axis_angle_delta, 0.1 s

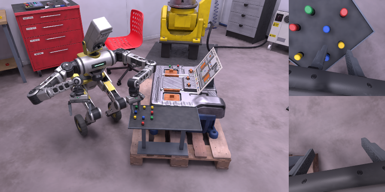R 388 -283 613, 39 -23 -89, -50 -87 0, 110. L 502 69 551, 14 -1 -99, -6 -100 0, 43. Base. Camera 1522 -571 1505, -67 47 -57, 58 82 -1

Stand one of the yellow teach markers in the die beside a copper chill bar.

right position: 0.0 0.0 0.0
left position: 0.5 -1.3 0.0; rotation: -0.23 0.03 -0.97 1.5
base: 0.0 0.0 0.0
